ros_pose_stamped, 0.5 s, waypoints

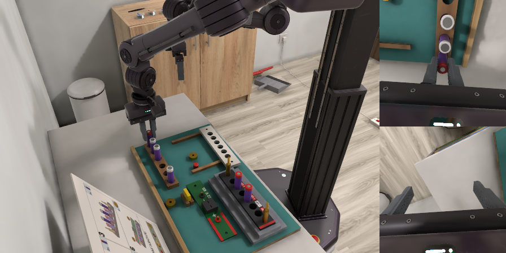R 424 -134 160, 0 0 -100, 0 100 0, 110. L 546 116 70, 0 0 -100, 95 32 0, 17. Base. Camera 487 922 717, -7 -79 -61, -99 11 -3
right_pose: {position: {x: 0.4235, y: -0.1344, z: 0.1603}, orientation: {x: 0.000, y: -1.000, z: 0.001, w: 0.001}}
right_gripper: {position: 0.1100}
left_pose: {position: {x: 0.5457, y: 0.1157, z: 0.0704}, orientation: {x: -0.583, y: -0.812, z: -0.002, w: 0.001}}
left_gripper: {position: 0.0169}
base: {forward: 0.0000, left: 0.0000, turn_left: 0.000}

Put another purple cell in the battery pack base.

right_pose: {position: {x: 0.4233, y: -0.1343, z: 0.1604}, orientation: {x: 0.000, y: -1.000, z: 0.001, w: 0.001}}
left_pose: {position: {x: 0.5374, y: 0.1259, z: 0.1447}, orientation: {x: -0.583, y: -0.812, z: -0.002, w: 0.000}}
left_gripper: {position: 0.0000}
base: {forward: 0.0001, left: 0.0000, turn_left: 0.000}
